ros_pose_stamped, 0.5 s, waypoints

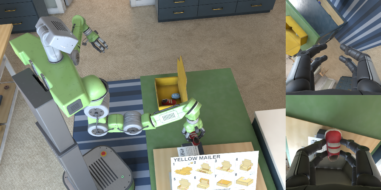R 449 -488 970, 7 -11 -99, 94 -33 10, 32, tips 19 -24 146, 18 24 146, -18 22 146, -18 -21 146. L 483 429 966, 28 -50 -82, -4 85 -53, 33, tips 18 24 146, 18 -24 147, -18 -24 146, -18 24 146. Base. Camera -233 -988 2350, 37 51 -78, 77 -64 -5
right_pose: {position: {x: 0.4488, y: -0.4883, z: 0.9700}, orientation: {x: 0.817, y: 0.573, z: -0.001, w: 0.064}}
right_gripper: {position: 0.0319}
right_thumb: {thumb_x: 0.0186, thumb_y: -0.0243, thumb_z: 0.1462}
right_index: {index_x: 0.0184, index_y: 0.0236, index_z: 0.1464}
right_middle: {middle_x: -0.0184, middle_y: 0.0218, middle_z: 0.1460}
right_ring: {ring_x: -0.0184, ring_y: -0.0214, ring_z: 0.1463}
left_pose: {position: {x: 0.4832, y: 0.4289, z: 0.9656}, orientation: {x: -0.058, y: 0.952, z: -0.271, w: 0.133}}
left_gripper: {position: 0.0325}
left_thumb: {thumb_x: 0.0185, thumb_y: 0.0243, thumb_z: 0.1461}
left_index: {index_x: 0.0184, index_y: -0.0243, index_z: 0.1466}
left_middle: {middle_x: -0.0184, middle_y: -0.0242, middle_z: 0.1463}
left_ring: {ring_x: -0.0184, ring_y: 0.0244, ring_z: 0.1462}
base: {forward: 0.0000, left: 0.0000, turn_left: 0.000}

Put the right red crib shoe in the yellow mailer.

right_pose: {position: {x: 0.4494, y: -0.4876, z: 0.9702}, orientation: {x: 0.817, y: 0.573, z: -0.002, w: 0.064}}
right_gripper: {position: 0.0171}
right_thumb: {thumb_x: 0.0186, thumb_y: -0.0124, thumb_z: 0.1426}
right_index: {index_x: 0.0184, index_y: 0.0057, index_z: 0.1400}
right_middle: {middle_x: -0.0184, middle_y: 0.0056, middle_z: 0.1406}
right_ring: {ring_x: -0.0184, ring_y: -0.0045, ring_z: 0.1400}
left_pose: {position: {x: 0.4837, y: 0.4295, z: 0.9650}, orientation: {x: -0.058, y: 0.952, z: -0.270, w: 0.133}}
left_gripper: {position: 0.0324}
left_index: {index_x: 0.0184, index_y: -0.0249, index_z: 0.1465}
left_middle: {middle_x: -0.0184, middle_y: -0.0241, middle_z: 0.1464}
left_ring: {ring_x: -0.0184, ring_y: 0.0247, ring_z: 0.1463}
base: {forward: 0.0757, left: 0.1092, turn_left: -0.304}
